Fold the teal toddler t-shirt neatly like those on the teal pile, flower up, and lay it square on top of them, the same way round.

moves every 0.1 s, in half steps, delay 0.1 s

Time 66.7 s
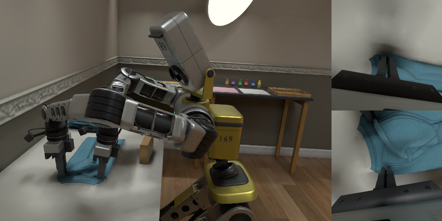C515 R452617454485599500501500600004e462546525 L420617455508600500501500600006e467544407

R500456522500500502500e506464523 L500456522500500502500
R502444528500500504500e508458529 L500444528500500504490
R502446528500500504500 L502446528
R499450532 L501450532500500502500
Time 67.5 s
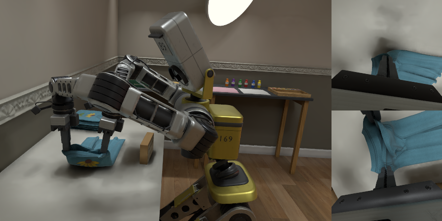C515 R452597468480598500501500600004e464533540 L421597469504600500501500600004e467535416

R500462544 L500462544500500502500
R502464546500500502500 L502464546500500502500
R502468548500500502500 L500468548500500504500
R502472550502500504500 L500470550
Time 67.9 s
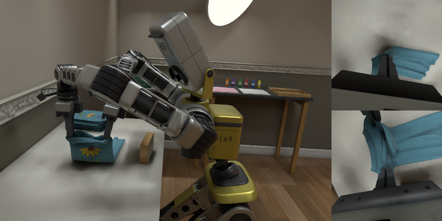C515 R452589478478597499501501600004e466529551 L421589479502600500501500600004e467532424

R502474550502500504500 L502474550500500502500
R500478552e516484550 L502480550500500502500
R502486552500500502500e516488552 L500486552500500504500
R502496552500500504500 L500496552
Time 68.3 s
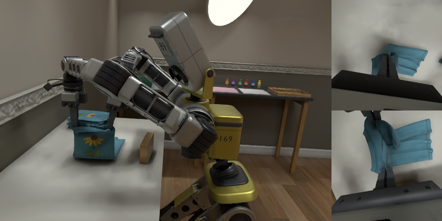C515 R453584490475597500501500600004e469526562 L421584490500600500501500600004e466530434

R500504548 L500504548500500502500
R499504530 L499506530
L499502510502500502500
hold
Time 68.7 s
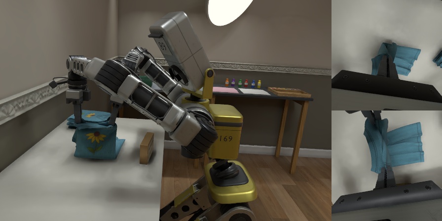C515 R453584496474597500501500600004e470527569 L421585497499600500501500600004e465531440

hold
hold
hold
hold
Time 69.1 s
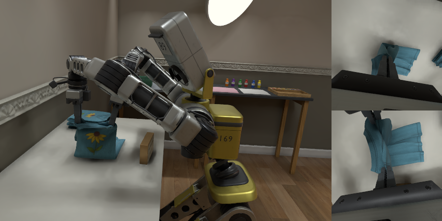C515 R453584496474597500501500600004e470527568 L421584497499600500501500600004e465531439

hold
hold
hold
hold
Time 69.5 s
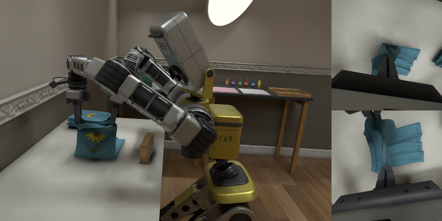C515 R453584496474597500501500600004e470527568 L421584497499600500501500600004e465531439

hold
hold
hold
hold
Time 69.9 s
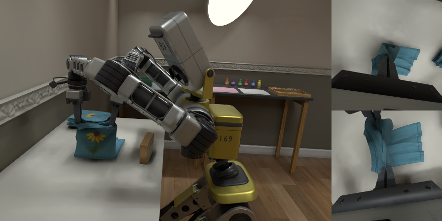C515 R453584496474597500501500600004e470527568 L421584497499600500501500600004e465531439

hold
hold
hold
hold
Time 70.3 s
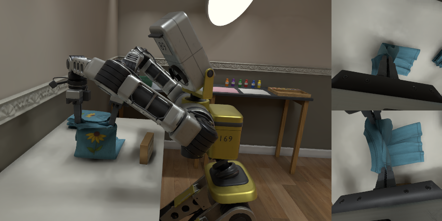C515 R453584496474597500501500600004e470527568 L421584497499600500501500600004e465531439

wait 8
R502500500500500504500 L504498502500510498500
R504500500499500506500 L510498505500518496500
R504498498501500506500 L512498505500522496500
R504498498501500506500 L513496507500526496500
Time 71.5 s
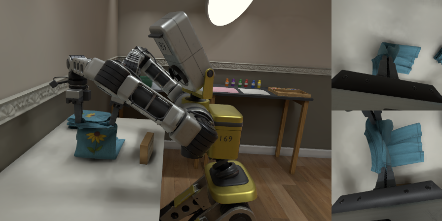C515 R453584496471596500501500600004e471526568 L422584498501600501509499600004e465532439

R504498498499500508500 L515496507503530494500
R506496499499500508500 L517496510503532494500
R506496499499500508500 L517496508503532494500e500500502
R506498499499500510500 L519496510503534494500e500500504
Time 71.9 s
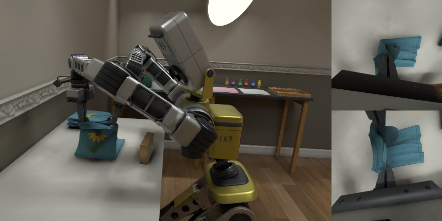C515 R454584496466594500501500600004e472524568 L426583500505600501531497595004e465532440

R506498499499500510500 L519494510503536494500e498502504
R504498498501500508500 L517496510503536492500e497506506
R504498498501500508500 L517496508503534492500
R506498499499500508500 L517496508503532494500
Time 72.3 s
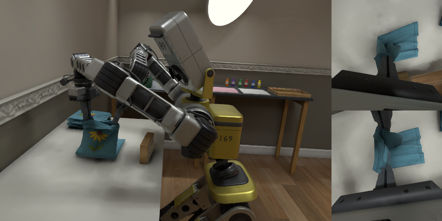C515 R456583496459591500501500600004e474522567 L430582501510599501555493583004e464533441

R506496499499500508500 L515494507502530496500
R504496500501500508500 L513496507502528496500
R504498500501500506500 L511498507500522496500
R504500498499500506500 L510498505500518496500
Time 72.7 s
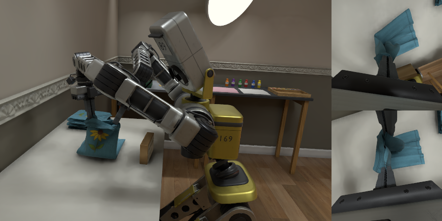C515 R457583495454589501501500600004e475521566 L433581503513599501572490569004e464534442

L506498503500512498500
hold
hold
hold
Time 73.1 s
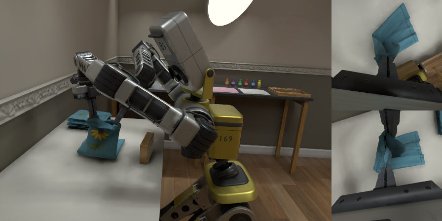C515 R457583495452588500501500600004e475520565 L434581503515599499576489564004e463534442

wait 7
R500502504 L502504502502510498500
R499506508 L504508502504520496500
R501508508500500502500 L506510503504526496500
R501508508 L506510503504526496500
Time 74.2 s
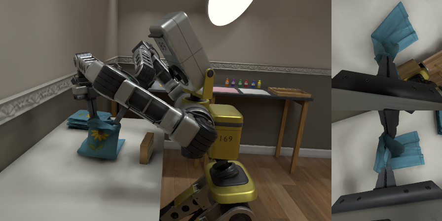C515 R457583496452588500501500600004e475521566 L435582504516599500582487556004e463536442

R501508508 L506510504504524496500
R501508508 L504510504504524496500
R501508508500500502500 L504510504504524496500
R499510508 L504510504504524496500
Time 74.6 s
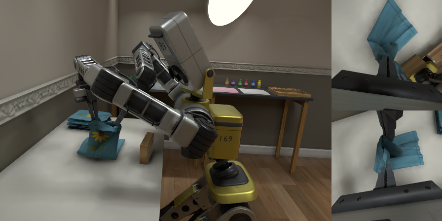C515 R457585498451587500501500600004e475521568 L436584505519598500590483539003e461538443

R499514510 L504516504
R501520512 L501524506
R501522514 L501528508500500500500
R501522516 L501526508
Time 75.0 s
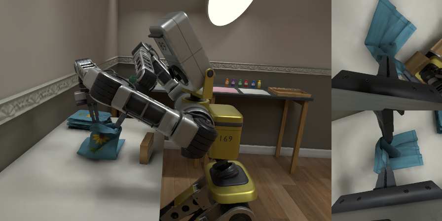C515 R457589500450587500501500600004e474523570 L436589506520598500593481531003e460541443

R499522516 L499526508
R499524514e499504508 L499528508
R499524514 L499528508
R501520514 L501524508
